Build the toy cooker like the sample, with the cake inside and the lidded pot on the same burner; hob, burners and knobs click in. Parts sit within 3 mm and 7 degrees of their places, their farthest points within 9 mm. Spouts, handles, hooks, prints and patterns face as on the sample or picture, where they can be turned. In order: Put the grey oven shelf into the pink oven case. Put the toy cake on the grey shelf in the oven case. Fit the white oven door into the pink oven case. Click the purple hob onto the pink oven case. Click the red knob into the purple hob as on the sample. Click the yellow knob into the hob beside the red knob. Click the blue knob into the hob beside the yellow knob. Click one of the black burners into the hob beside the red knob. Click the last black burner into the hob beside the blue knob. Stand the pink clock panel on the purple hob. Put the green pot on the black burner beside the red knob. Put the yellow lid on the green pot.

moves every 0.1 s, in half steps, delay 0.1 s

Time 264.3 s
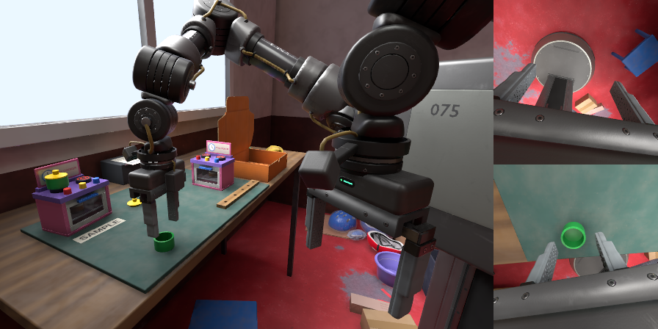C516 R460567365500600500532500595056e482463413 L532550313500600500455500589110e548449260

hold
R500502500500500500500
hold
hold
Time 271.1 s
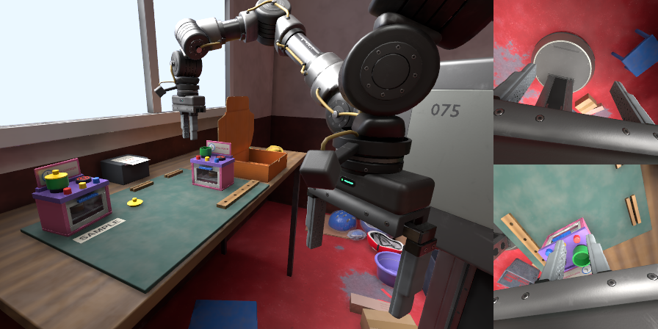C516 R456537447500600500425500566027e517452451 L532550313500600500455500589110e548449260

R428568421500486500500
R428570421498486502500
R430572424498486502500
R432572426500484502500
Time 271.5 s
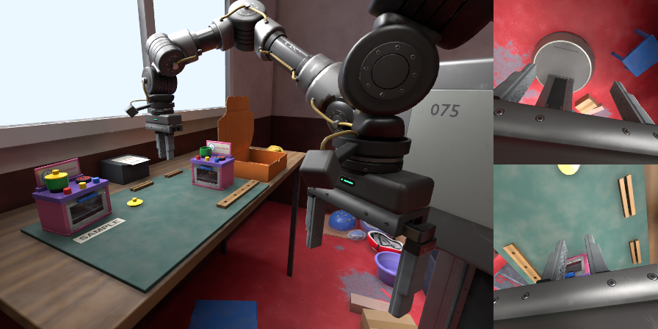C516 R441550431501600500419501558027e500457440 L532550313500600500455500589110e548449260

R435568430500486502500
R442558439500488502500
R456544453500492502500
R474528472500494502500
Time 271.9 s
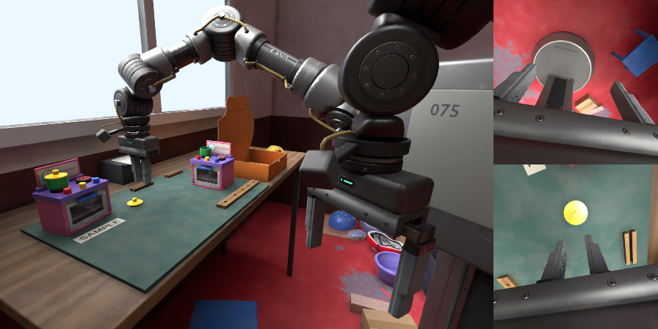C516 R428564417501600500414501550027e486466427 L532550313500600500455500589110e548449260

R488512488
hold
hold
hold
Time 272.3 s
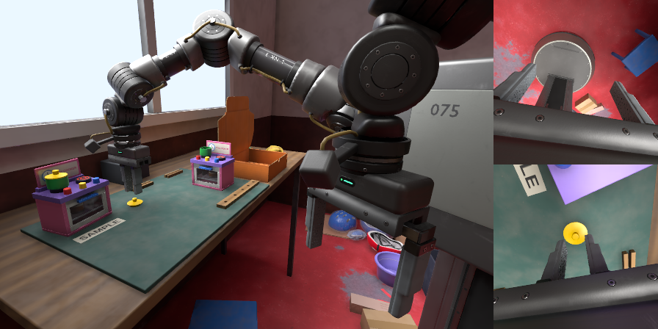C516 R425568413500600500412500548027e482469423 L532550313500600500455500589110e548449260

hold
R500514498
R500528498
R500536498
R500532500
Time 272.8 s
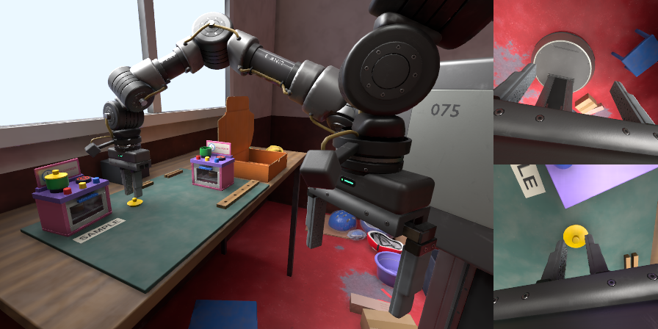C516 R424571413500600500412500548027e482470423 L532550313500600500455500589110e548449260

R502520500
hold
hold
R500498500500500500480
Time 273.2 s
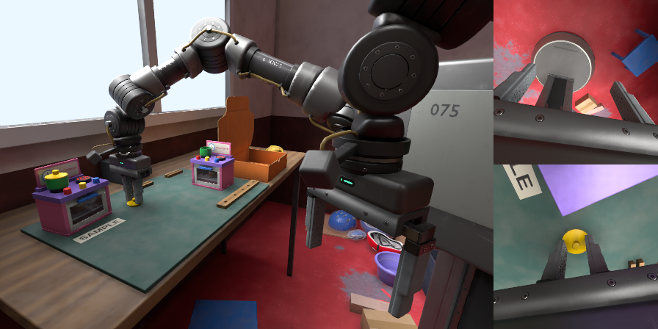C516 R425575413500600500412500548027e481473423 L532550313500600500455500589110e548449260

hold
hold
hold
hold
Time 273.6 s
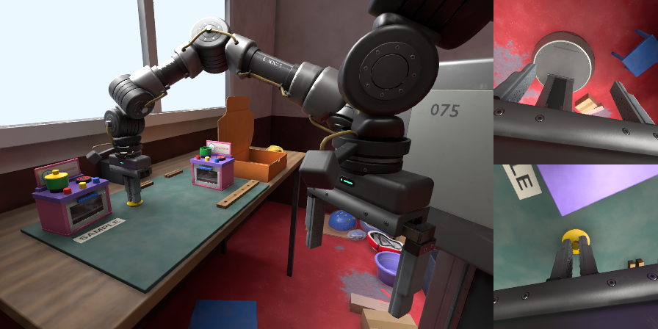C516 R425575413500600500412500548010e481473423 L532550313500600500455500589110e548449260

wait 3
R504488503
R509474509
R526456528
R544444547
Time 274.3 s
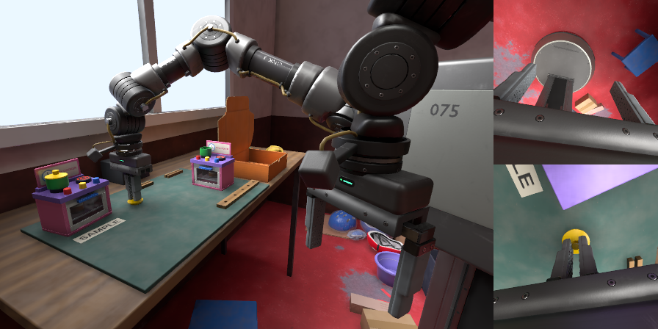C516 R425572414500600500412500548010e482471424 L532550313500600500455500589110e548449260

R558432563500498500500e563456569
R565426570e572456575
R570426574e579456572
R570428574500498500500e581456560
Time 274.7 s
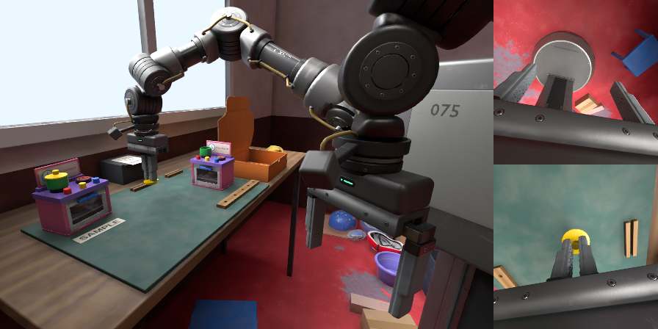C516 R435560425500600500412500547010e493463436 L532550313500600500455500589110e548449260

R572430577
R574432579
R575438581
R575444581500498498500
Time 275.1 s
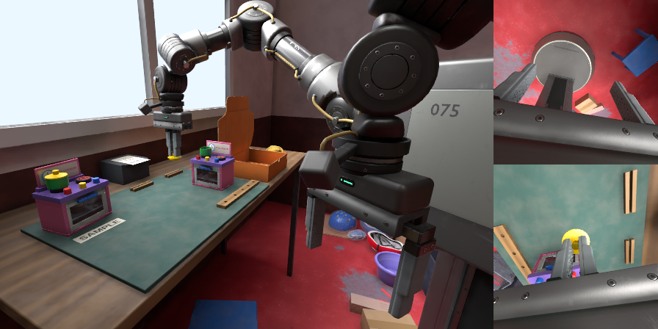C516 R449546440499600499411499546010e510455448 L532550313500600500455500589110e548449260

R572454579
R568466574
R553484556502500498500
R533496537
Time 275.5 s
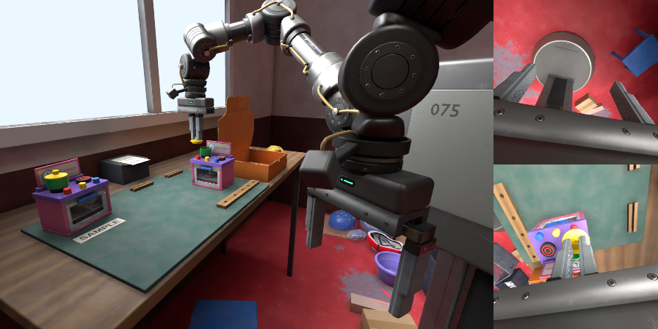C516 R463537455499600499411500545010e526450455 L532550313500600500455500589110e548449260

R514500518
R503500506
hold
hold
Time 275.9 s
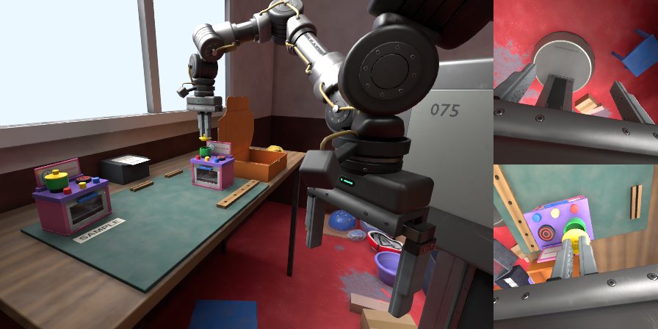C516 R468537460500600500411500546010e530450457 L532550313500600500455500589110e548449260

R502512498
R502526498
R500534498
R500530500
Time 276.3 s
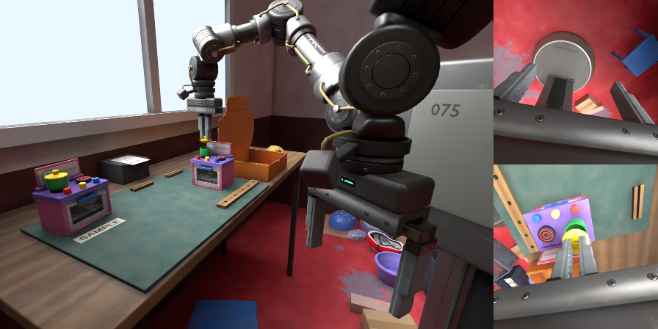C516 R468539460500600500411500546010e529451458 L532550313500600500455500589110e548449260

R500524500
R500518498
R500510498
R500504500
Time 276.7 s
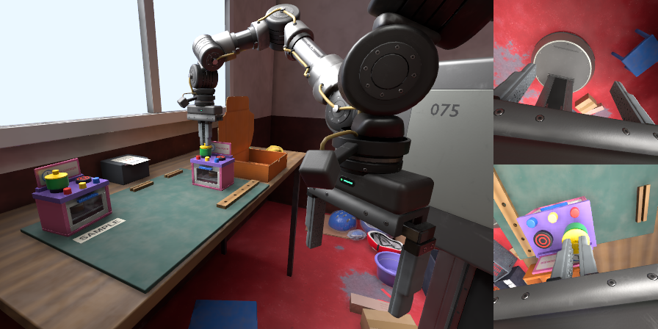C516 R468544460500600500411500546010e528454459 L532550313500600500455500589110e548449260

hold
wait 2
R500502500500500500509
hold
hold
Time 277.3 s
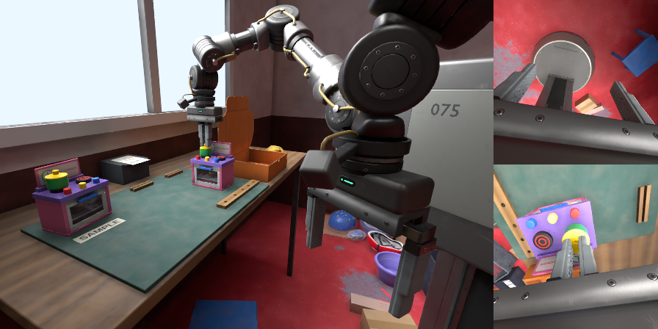C516 R468545460500600500411500546016e528454460 L532550313500600500455500589110e548449260

hold
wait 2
R500484500
R502466498
R507438493
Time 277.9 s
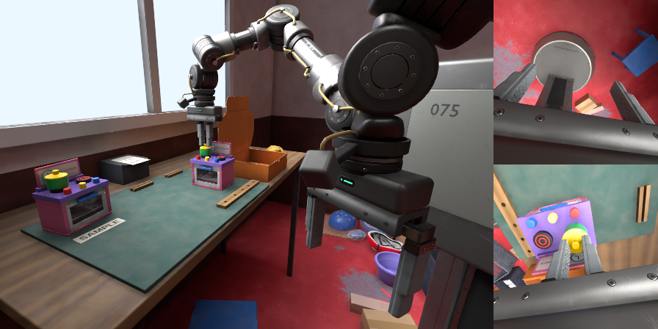C516 R468543460500600500411500546019e528454459 L532550313500600500455500589110e548449260

R516416486
R527404478
R534406470500500500540
R532430472500500500540
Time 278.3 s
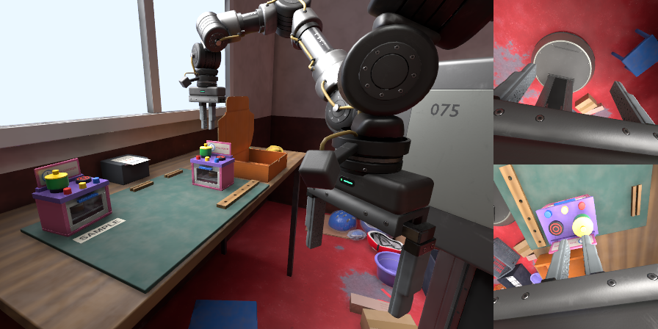C516 R472527457500600500411500546019e534445454 L532550313500600500455500589110e548449260

R523458479500500500540
R512484490498500498540
R502496498498500498540
R500500500500500500540
